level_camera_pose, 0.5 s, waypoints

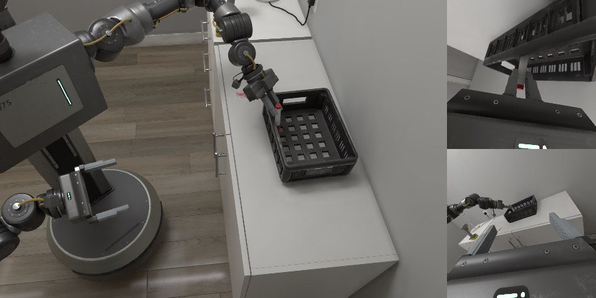R -250 738 406, 92 7 38, 35 25 -90, 110. L 178 841 741, 56 68 -47, 64 0 77, 15. Camera 1793, 1 82 57, 100 -1 0
R437684351592507538535525410110 L544710435556568453564500577015

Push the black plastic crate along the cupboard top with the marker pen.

L526710428545569444577501563009
